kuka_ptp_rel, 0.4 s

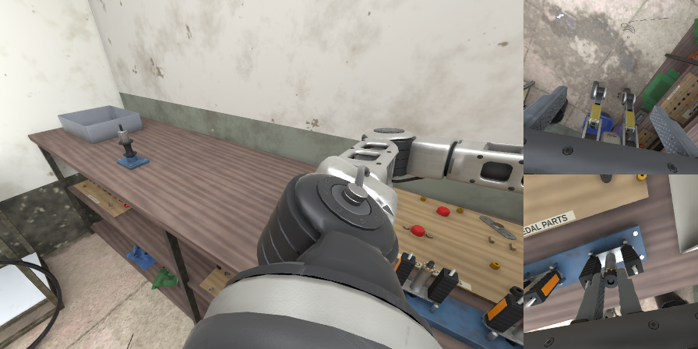R joints 109 110 63 105 94 100 -99, -313 -359 127, 0 0 -100, -91 41 0, 18. L joints 136 21 -114 76 -48 97 -131, 452 109 357, 0 0 -100, 0 -100 0, 110. Torso joints 413. Base. Head -74 32. Camera 64 -87 458, 23 -82 -52, -96 -27 0

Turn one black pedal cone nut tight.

R: PTP_REL {A1 -0.36, A2 0.07, A3 0.10, A4 -0.22, A5 -0.29, A6 0.16, A7 47.44}
R: GRIP(8.1)
L: PTP_REL {A1 0.09, A2 -0.13, A3 0.06, A4 -0.33, A5 0.08, A6 0.26, A7 -0.11}
SET_torso({t1 -1.8})
